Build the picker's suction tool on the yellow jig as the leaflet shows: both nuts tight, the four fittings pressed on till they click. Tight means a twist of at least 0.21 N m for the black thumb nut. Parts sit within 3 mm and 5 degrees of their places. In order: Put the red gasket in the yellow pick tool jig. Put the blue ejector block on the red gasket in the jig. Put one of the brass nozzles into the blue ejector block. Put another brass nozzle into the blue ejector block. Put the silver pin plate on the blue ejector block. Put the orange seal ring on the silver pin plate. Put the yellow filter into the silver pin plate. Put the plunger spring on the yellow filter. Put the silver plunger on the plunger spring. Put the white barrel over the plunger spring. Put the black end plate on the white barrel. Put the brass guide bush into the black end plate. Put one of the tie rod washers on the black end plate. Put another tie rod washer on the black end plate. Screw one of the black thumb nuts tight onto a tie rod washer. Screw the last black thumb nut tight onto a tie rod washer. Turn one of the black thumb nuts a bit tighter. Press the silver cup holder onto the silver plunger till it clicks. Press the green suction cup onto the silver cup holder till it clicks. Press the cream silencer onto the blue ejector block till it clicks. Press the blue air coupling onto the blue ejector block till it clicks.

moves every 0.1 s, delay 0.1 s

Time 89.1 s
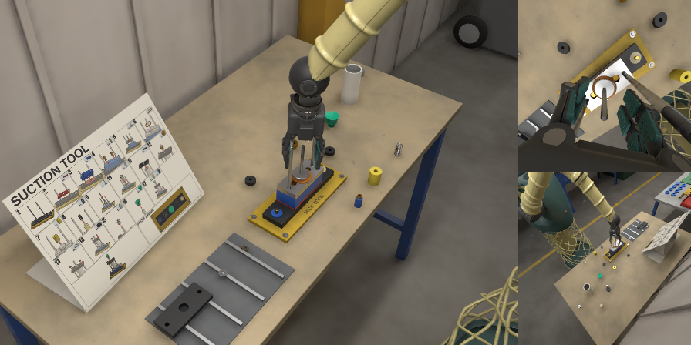C544 R525722499500600500600499495059e601571492

R501434500500499499500e535467499
R506444501500491499500e532472506
R511457503500483500488
R517478506500475500500
R520495507500468499500
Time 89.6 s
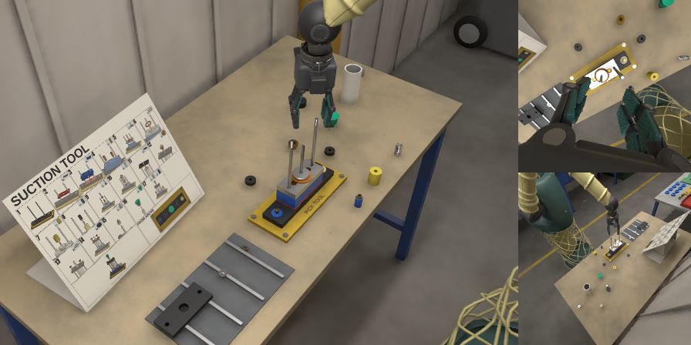C544 R530696501500600500598500519046e618556497

R521505507500466499500
R522508507500466499500
R523509507500466499500
R522509506500467500500e510501535
R522509507500467500500
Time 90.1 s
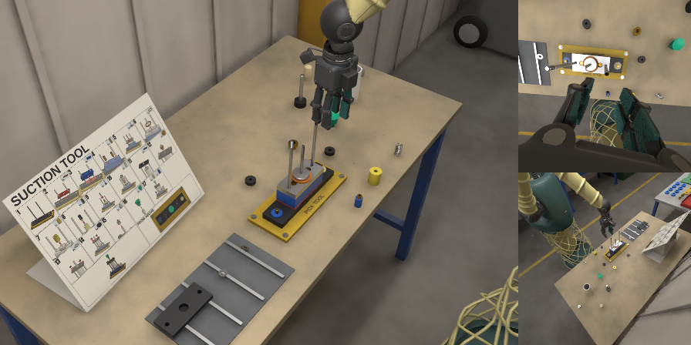C544 R542700505501600500567500575047e624555515

R522509507500466499500
R523509507500466499500
R522508506500466500500
R522508506500467500500e511505533
R522509506500467500500e510507534
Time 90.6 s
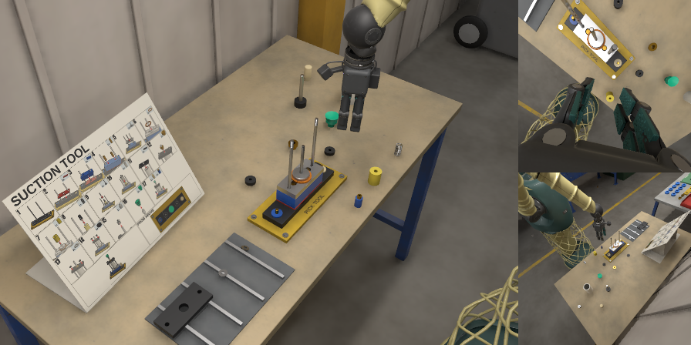C544 R554704508500600500507500600047e630557533

R522510506500467500500e510509532
R522512507500467499500
R522515507500466499500
R522518506500466500500
R522523506500466500500
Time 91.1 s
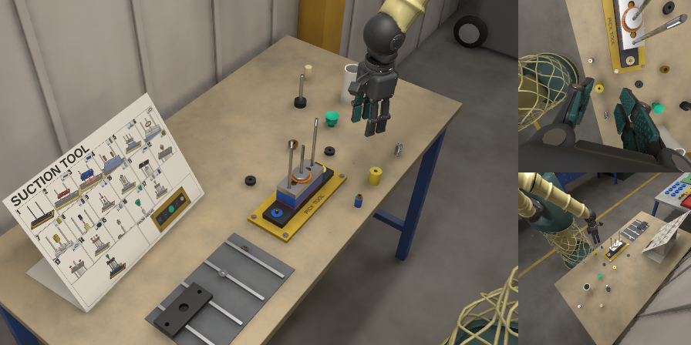C544 R566712512500600500446500584047e635562549

R522530506500467500500e495519524
R519544506500472500500e482524517
R515555505500477500500e469527505
R508556503500486499500e461526492
R503549500501495500500e460522484
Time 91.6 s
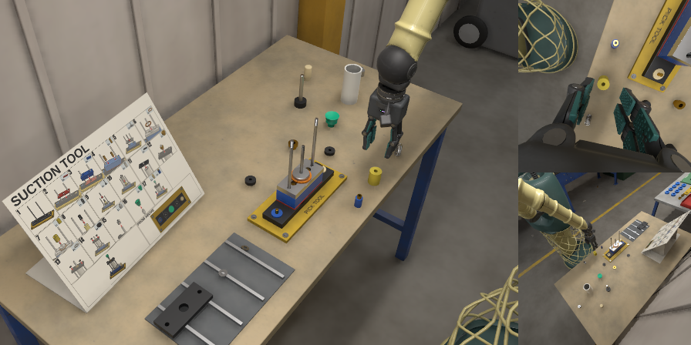C544 R575736515501600499413501550047e623575555

R501535499e469516484
R501521500e481509488
R500509500e491504493
R500502500500500500500e497500497
Re500499499
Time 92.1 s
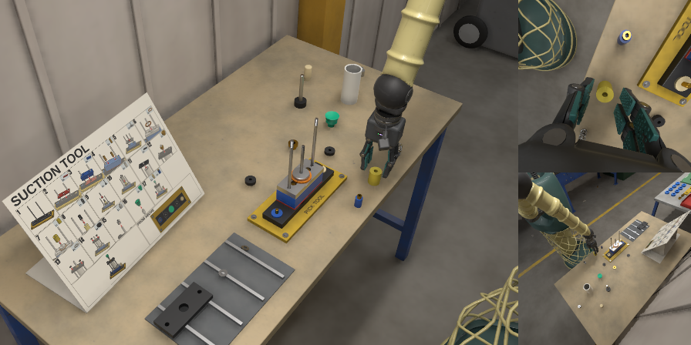C544 R575747515501600500413500549047e613581550

hold
hold
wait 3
R499506501
R499513501
R500518500
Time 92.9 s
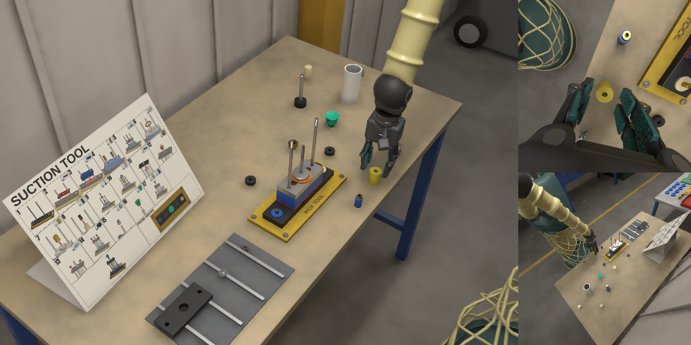C544 R575749515501600500413500549046e611582549

R500519500
R500516500
R500511500
hold
hold
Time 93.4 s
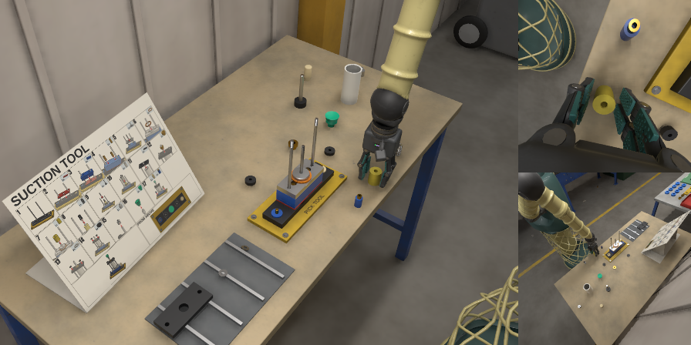C544 R575757515501600500413501549047e604586545

hold
hold
R500500500500500500460
R500500500500500500460
R500500499500500500460
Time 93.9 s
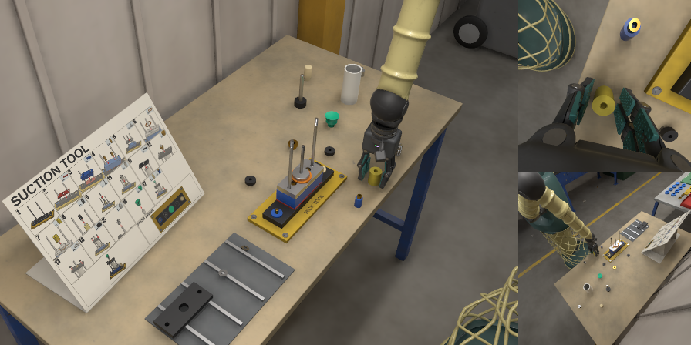C544 R575757515501600500413501549035e604586545

R500500499500500500465
hold
hold
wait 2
R501488500
R500475500
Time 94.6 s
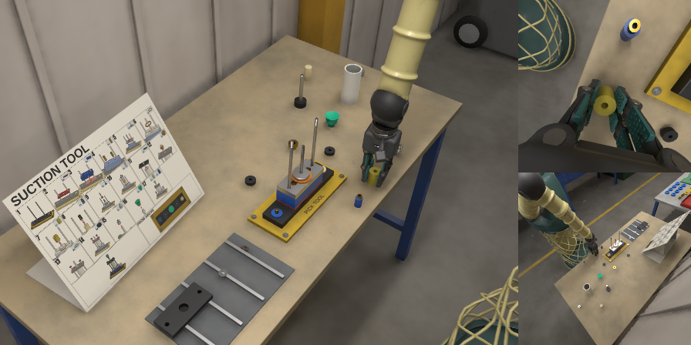C544 R575755515501600500413501549027e606585545

R500461499e534480523
R500452499e543477527
R495447498500498500500e544479526
R489448496500497499500
R481451493499495499500
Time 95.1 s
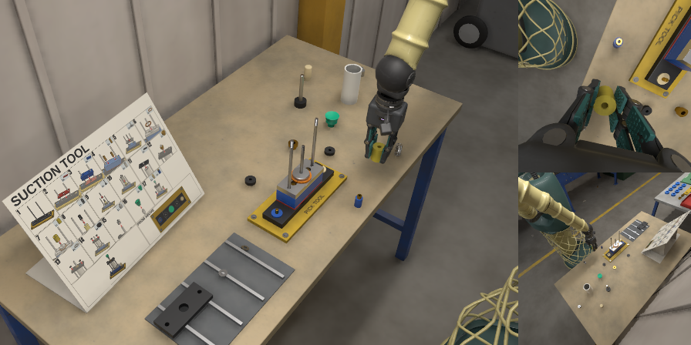C544 R572730514500600501412500547027e627573557

R475454491499493500500
R469458490500492500500
R464461488500491500500e502502505
R460465486500490500500
R458468487500489500500
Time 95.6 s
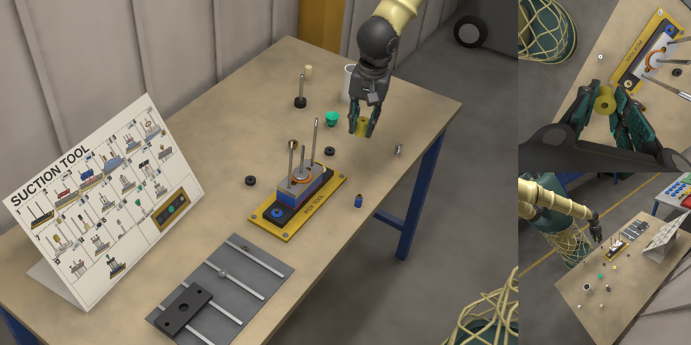C544 R555707509500600500405500533027e632572560

R458470487500488500500
R457470486500488500500
R456471485499489500500
R457475486499489501500e480511492
R465495489500491501500e478515493
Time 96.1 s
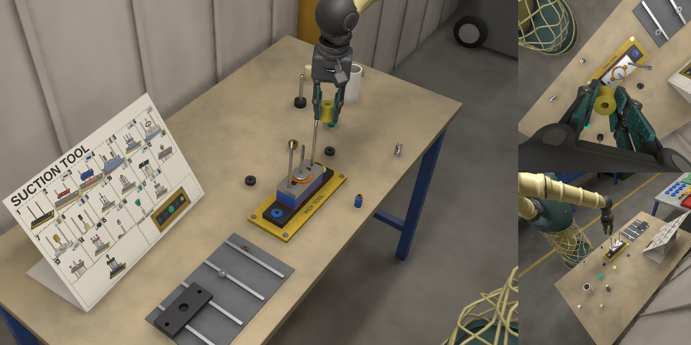C544 R532691502501600500401501511027e623576556

R474516492500493501500
R485534495500496501500
R495541498
R501535500
R502521500
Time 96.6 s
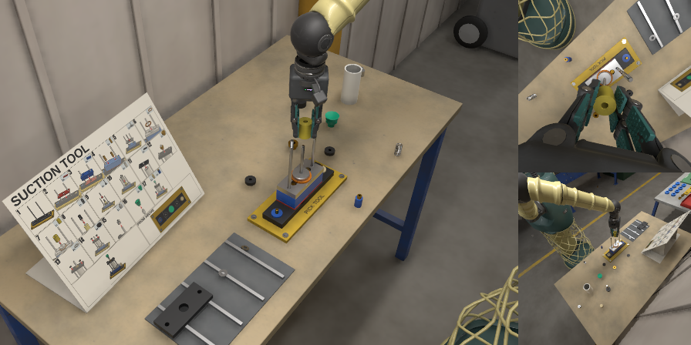C544 R525706500500600500400500505027e612585553

R501510500
hold
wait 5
R501501500
R500503500e498504503
R500505500
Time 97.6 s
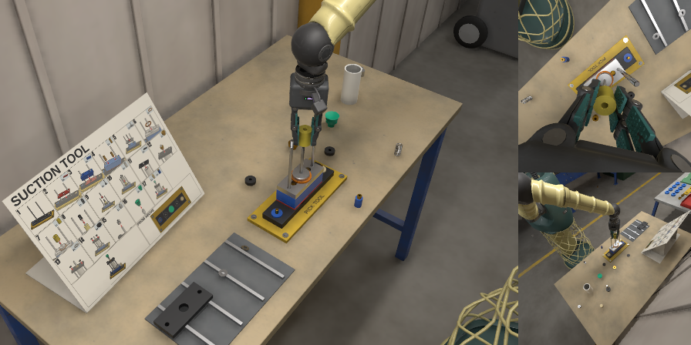C544 R525709500500600500400500505027e611586554

R500505501
R500505500
R500504500
R500504500
R500505500
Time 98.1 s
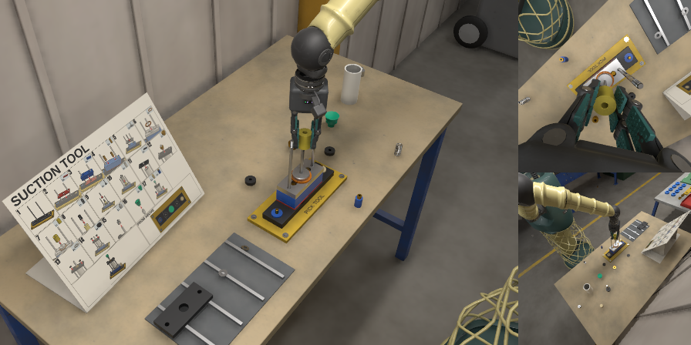C544 R525712500500600500400500505027e610587554

hold
hold
hold
R500509500
R500519500
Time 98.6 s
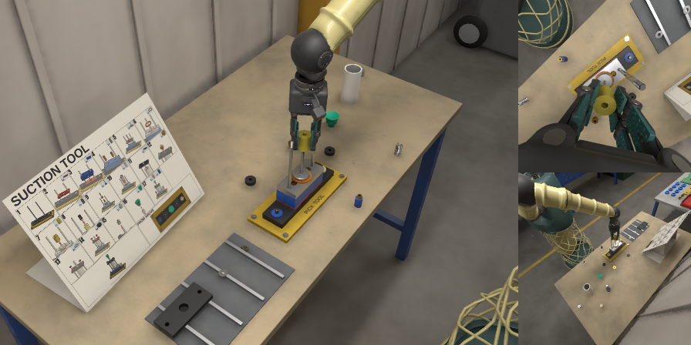C544 R525713500500600500400500505027e609588553

R500526499
R500528499
R501529500e488515498
R500527500e489515499
R500522500e491512499
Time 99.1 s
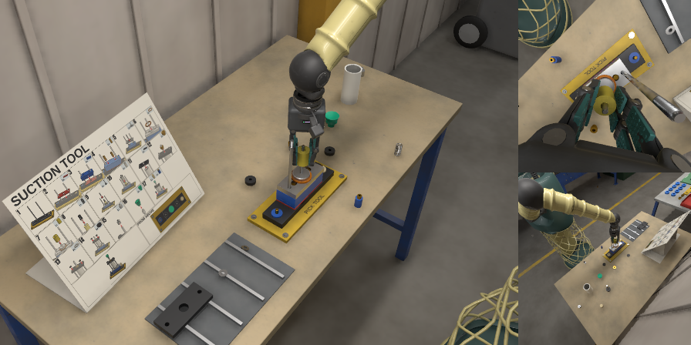C544 R525728500500600500400500505027e602596552

R500515500e494508499
R501507500
hold
hold
R500500500500500500515
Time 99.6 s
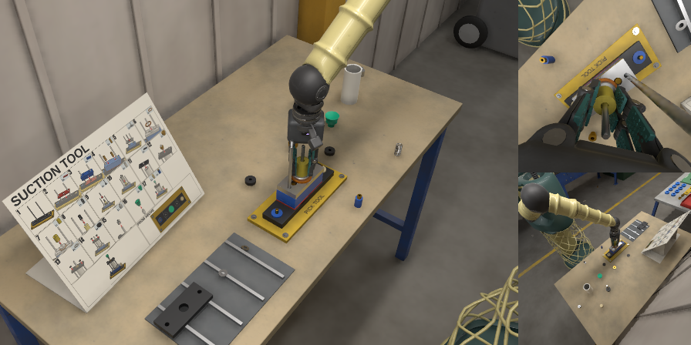C544 R525734500500600499400500505027e601598552

R500500500500500500513
hold
hold
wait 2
R500488499
R500475499
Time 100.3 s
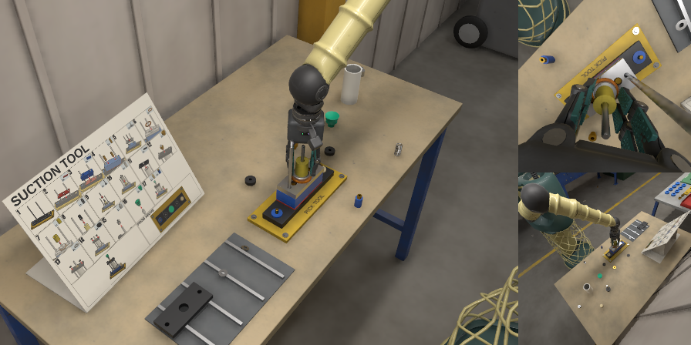C544 R525733500500600499400500505040e601597552

R501461499
R501452500e519479505
R500448500e521479506
R500448500e521480505
R502447500e522479504
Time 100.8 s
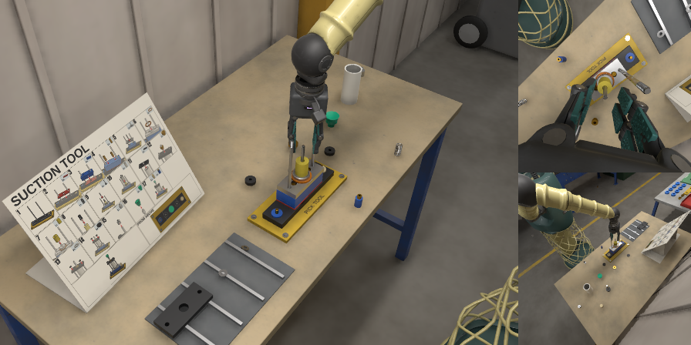C544 R525710500499600499400499505040e612585554

R506450504500500499494e524479506
R520466512e528483513
R533486520e532488521
R539507524e530494523
R539521524e525499522
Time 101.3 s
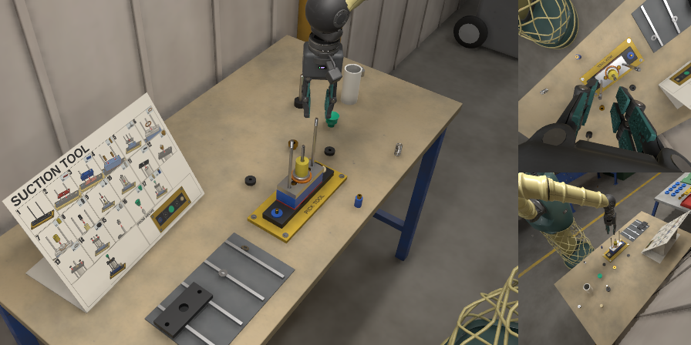C544 R535692506500600499400500505034e628577562

R538528523e521503522
R537529522e519504521
R538530523e519505519
R538530523e519505518
R537529522e518506518
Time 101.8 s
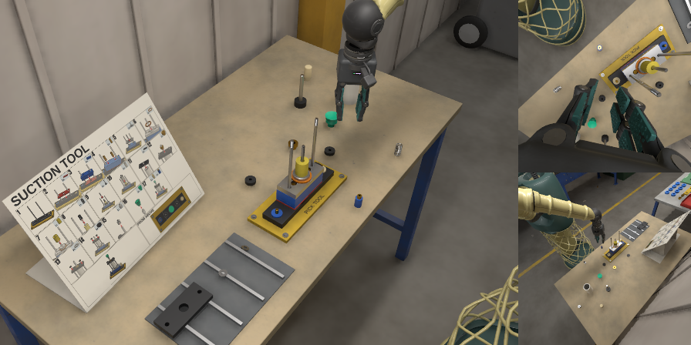C544 R556708519500600499400500505034e639579573

R538529522e518506518
R538529522e518507517
R538529523e517507516
R538529522e516508515
R537529522e516509515
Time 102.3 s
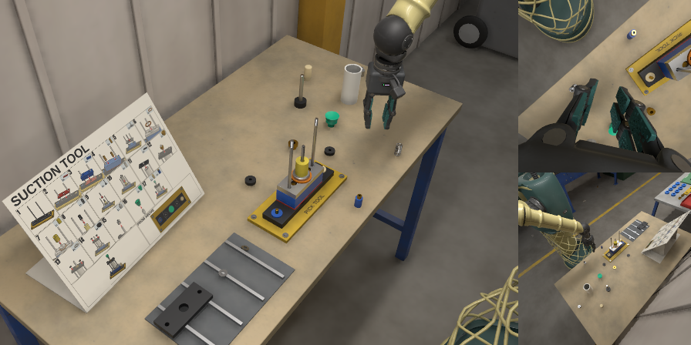C544 R577724531500600499400500505034e649583583

R536531522e514510514
R534532521e509511513
R529535516e501514511
R521534512e493516508
R512528507e490514505
